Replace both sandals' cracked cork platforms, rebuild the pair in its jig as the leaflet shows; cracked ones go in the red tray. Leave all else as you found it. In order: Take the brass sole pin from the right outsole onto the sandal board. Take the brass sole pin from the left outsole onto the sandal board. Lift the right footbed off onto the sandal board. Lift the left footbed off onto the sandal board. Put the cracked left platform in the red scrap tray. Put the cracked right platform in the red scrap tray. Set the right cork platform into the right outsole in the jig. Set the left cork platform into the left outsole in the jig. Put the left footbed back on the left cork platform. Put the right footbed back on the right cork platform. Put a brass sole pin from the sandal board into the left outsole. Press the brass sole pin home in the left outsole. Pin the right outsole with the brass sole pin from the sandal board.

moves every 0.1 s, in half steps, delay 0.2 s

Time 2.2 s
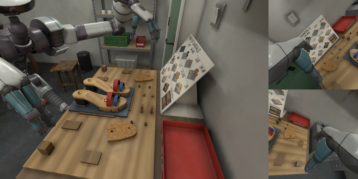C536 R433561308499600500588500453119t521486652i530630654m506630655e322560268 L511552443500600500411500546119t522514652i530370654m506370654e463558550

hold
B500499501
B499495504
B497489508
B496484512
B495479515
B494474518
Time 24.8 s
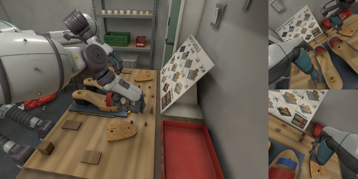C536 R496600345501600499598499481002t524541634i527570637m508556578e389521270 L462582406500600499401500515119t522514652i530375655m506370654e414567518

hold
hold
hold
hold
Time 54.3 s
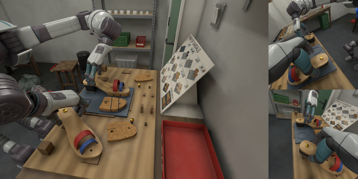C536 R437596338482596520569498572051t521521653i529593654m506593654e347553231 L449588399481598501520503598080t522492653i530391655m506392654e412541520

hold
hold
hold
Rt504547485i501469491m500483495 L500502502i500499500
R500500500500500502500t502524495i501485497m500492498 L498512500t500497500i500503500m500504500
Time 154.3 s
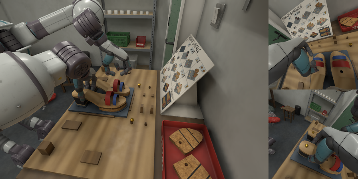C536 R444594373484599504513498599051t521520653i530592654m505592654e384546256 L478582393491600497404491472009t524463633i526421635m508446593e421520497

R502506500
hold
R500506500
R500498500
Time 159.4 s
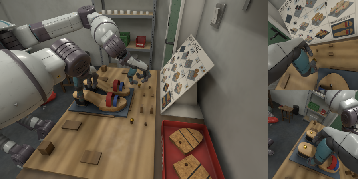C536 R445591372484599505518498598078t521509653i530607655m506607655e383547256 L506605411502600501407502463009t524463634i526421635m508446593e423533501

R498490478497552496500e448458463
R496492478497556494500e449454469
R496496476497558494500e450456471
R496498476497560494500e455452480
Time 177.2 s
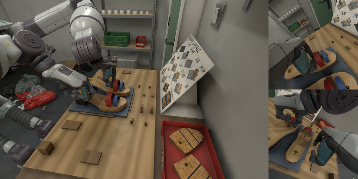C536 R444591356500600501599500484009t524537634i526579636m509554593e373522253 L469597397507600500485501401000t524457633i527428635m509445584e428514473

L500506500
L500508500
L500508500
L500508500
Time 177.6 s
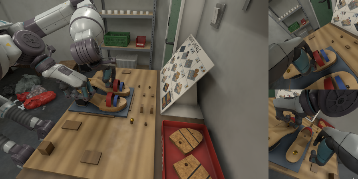C536 R444591356500600501599500484009t524537634i526579636m509554593e373522253 L469599397508600499485501401000t524457633i527428635m509445584e428515473

L500500500
Lt501497499i501503498
Lm500500499
hold
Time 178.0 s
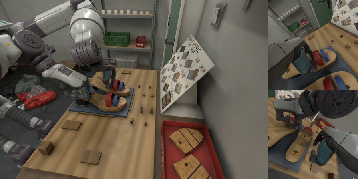C536 R444591356500600501599500484009t524537634i526579636m509554593e373522253 L469599397508600499485501401000t524457633i527428635m509445584e428515473

hold
hold
L498502500t500498499i500502499m500500499
L498504500t500495498i500504498m500500501
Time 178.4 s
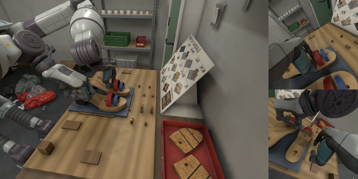C536 R444591356500600501599500484009t524537634i526579636m509554593e373522253 L469599397508600499485501401000t525457633i527428635m509445583e428515473

L496506501t501492497i501507497m500500499
L496506501t501489495i502510495m500499498
L498508500t502487494i502512494m500499497
L498512500t502485493i503514493m500499497
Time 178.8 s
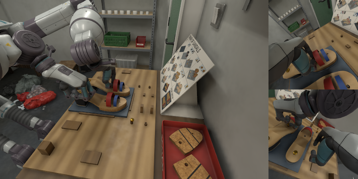C536 R444591356500600501599500484009t524537634i526579636m509554593e373522253 L469599397508600499485501401000t524457633i527428635m509445583e428515473

L500516500t502483492i503515492
L500520500t502481491i503517490
L502518500t504479489i503518489m500500499
L502522500
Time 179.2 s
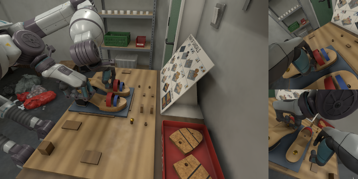C536 R444591356500600501599500484009t524537634i526579636m509554593e373522253 L468600397508600499485501401000t524457633i528429635m509444580e428516473

L504522499
L504522499
L506526499
L506530501
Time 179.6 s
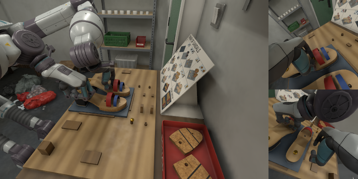C536 R443591356500600501599500484009t524537634i526579636m509554593e373522253 L468602397509600499485501401000t523457633i527429635m509444579e429517473

hold
hold
hold
L504522499500500502500t502489496i502510496
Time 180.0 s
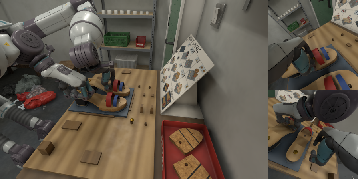C536 R443591356501600501599500484009t524537634i526579636m509554593e373522253 L468602397509600499485500401000t523457633i527428634m509444579e429517473

L504514499t500500501i500501500
L502508500500500500500t500501500i500499500
L502502500
L506496499t500502500i500498500
L508494500
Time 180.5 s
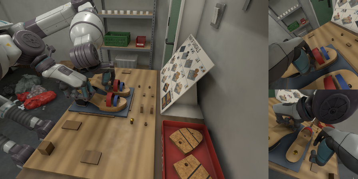C536 R444591356500600501599500484009t524537634i526579636m509554593e373522253 L468603397510599499485500401001t523458633i527428634m509444579e429517473

Lt501503500i500497500
L504500499t501503499i500498500
hold
L500500500t500501500i499499500m500501505
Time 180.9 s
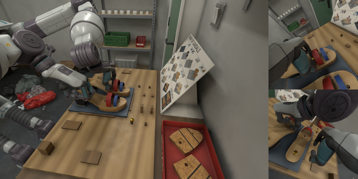C536 R444591356500600501599500484009t524537634i526579636m509554593e373522253 L469602397510600499485500401005t523460633i527425634m509444579e429517473

Lt500500501i499498501m500500507
Lm500500507
Lt501498501i500500501m500501510
Lt501494500i501504500
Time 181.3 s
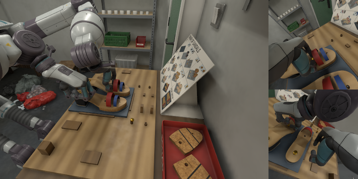C536 R444591356500600501599500484009t524537634i526579636m509554593e373522253 L469602397510600499485500401007t523462633i526423635m509445584e429517473

hold
Lt500501500i500505500
Lt500502500i500504501
Lt500497498i500502499m500500499
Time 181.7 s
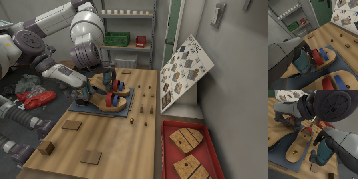C536 R444591356500600501599500484009t524537634i526579636m509554593e373522253 L469602397510600499485500401001t524458633i527427635m509446593e429517473

Lm500500498
Lt501494498i501502498m500500497
Lt501495499
hold
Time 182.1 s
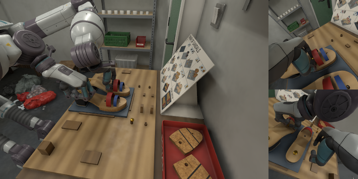C536 R444591356500600501599500484009t524537634i526579636m509554593e373522253 L469602397510600499485500401001t524458633i527428635m509446592e429517473

Li500504499m500500499
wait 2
L500506500
L500510500
L502514500e501500496
L502518500
L502520500t501494498i501505498m500500499
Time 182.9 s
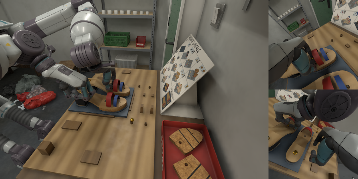C536 R444591356500600501599500484009t524537634i526579636m509554593e373522253 L469602397510599499485501401000t524458633i527428635m509446589e429517473

L502522502
L502524502
L502528502
L502530500
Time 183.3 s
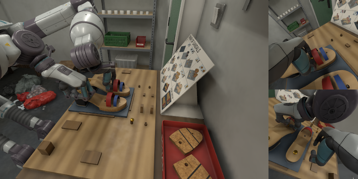C536 R443591356500600501599500484009t524537634i526579636m509554593e373522253 L469603397510599499485500401000t524457632i527428634m509446589e429517473

L502528500
Lt501493499i501506499m500500499
hold
Lt501492498i501508498m500500499
L504528501
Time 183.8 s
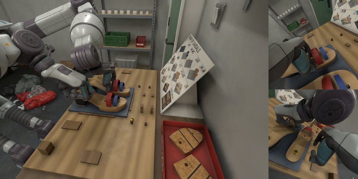C536 R443591356501600501599500484009t524537634i526579636m509554593e373522253 L469604397511599499485500401000t524457631i527428633m509446588e429518473

Lt501491498m500500499
L502526502t501495499i501504499
L502522500500500502500t501500500i500500501m500500501
L502516500t500501500m500500501
L502510500t500501501i500499501
L500506500500500500500t500501501i500498501
L500502498t500501501
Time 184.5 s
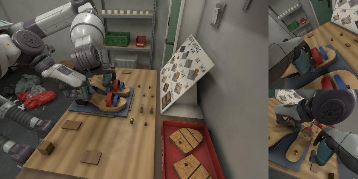C536 R444591356500600501599500484009t524537634i526579636m509554593e373522253 L469604397511599499485501401001t524459630i527428632m509446588e429518473

L500500498t500502501i499497501
L500498500
L498498500t500502501
L498494500t500501500
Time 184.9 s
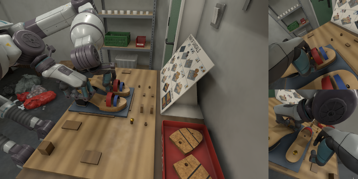C536 R444591356500600501599500484009t524537634i526579636m509554593e373522253 L469604396511599499485501401004t524460631i527425633m509446588e429518473

L494488501t500500501i500499501m500500502
L488480502t501500501i500498501m500500503
L483474505500506500500t501501501m500500504e488480514
L479468508500514500500t500501501e484474521
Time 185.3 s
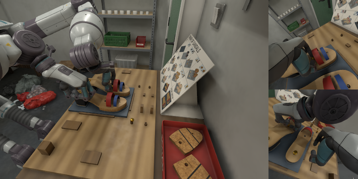C536 R444591356500600501599500484009t524537634i526579636m509554593e373522253 L468602397511599499485501401006t524461632i527424634m509446589e429517473

L478466514500524502500e480474532
L481472518501536504500i500499501e478482545
L490476522501546504500i499499501m499500501e474486556
L495480525501554504500e470490567
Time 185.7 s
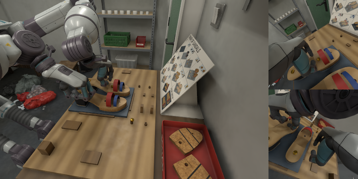C536 R444591356500600501599500484009t524537634i526579636m509554593e373522253 L464596399510599498474501404007t524462633i527422635m509446592e426513477

L499480525502558502500e467492571
L497482525502558502500e465500576
L496482523502558502500e464506578
L496480523501558504500e465528586
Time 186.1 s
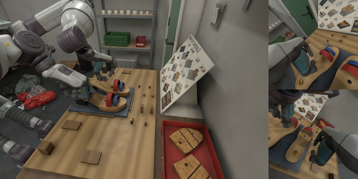C536 R444591356500600501599500484009t524537634i526579636m509554593e373522253 L463592403507600497440501420008t524462633i526421635m508446593e420510490

L494482522503558504500e472554589
L491484518502558502500e474570588
L488484510502558502500e474564576
L482486503502558502500e472558568
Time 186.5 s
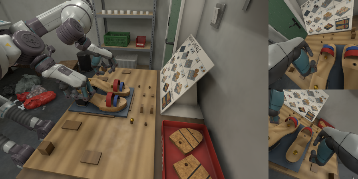C536 R444591356500600501599500484009t524537634i526579636m509554593e373522253 L461588408503600497413501451008t524462633i526421636m508446593e414515506

L479488498502556502500e472544556
L480492492502554500500e472528546
L482494489500548500500
L483498487500542500500
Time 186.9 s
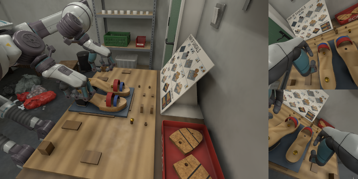C536 R444591356500600501599500484009t524537634i526579636m509554593e373522253 L458585408501600499401501489008t524462633i526421636m508446593e408527519

L488500490500528502500
L495500495500514502500
hold
hold
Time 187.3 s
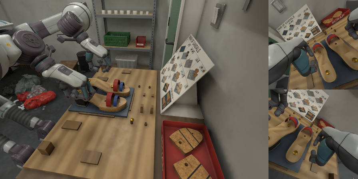C536 R444591356500600501599500484009t524537634i526579636m509554593e373522253 L455584406501600500401501514008t524462633i526421636m508446593e405530524

hold
Lt501504505i499494507m500500505
Lt500517516i499479517m499493527
Lt500533520i502462518m498465552
Lt501540512i504463509m498438551
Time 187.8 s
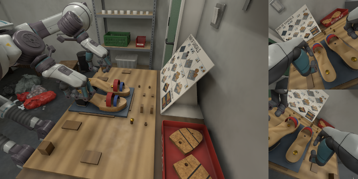C536 R444591356500600501599500484009t524537634i526579636m509554593e373522253 L455584406501600500401501515013t524465637i525417641m508446597e405530525

Lt499532503i504477501m499440530
Lt497517499i503488498m500459508
Lt497508498m500480500
Li501497499
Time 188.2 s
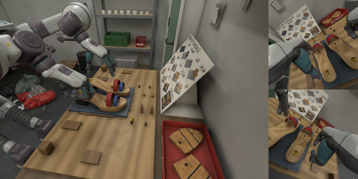C536 R444591356500600501599500484009t524537634i526579636m509554593e373522253 L455584406500600500401500515110t524509653i529375655m506383655e405530525

hold
Li500499500m500499500
hold
hold
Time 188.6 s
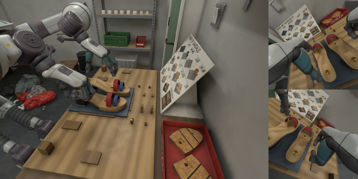C536 R444591356500600501599500484009t524537634i526579636m509554593e373522253 L455584406500600500401501515119t522513652i530371653m506370654e405530525

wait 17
L500500500500502498500
L498504500500512498500
L494508501499522496500
L490512502499534496500
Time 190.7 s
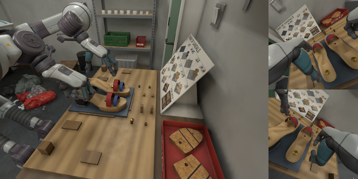C536 R444591356500600501599500484009t524537634i526579636m509554593e373522253 L455584406501600500401501515119t521514652i530370653m506369654e404530525

L488512502497540494500e468520537
L488512502497546494500
L490514502495548493500
L492518501495544495500
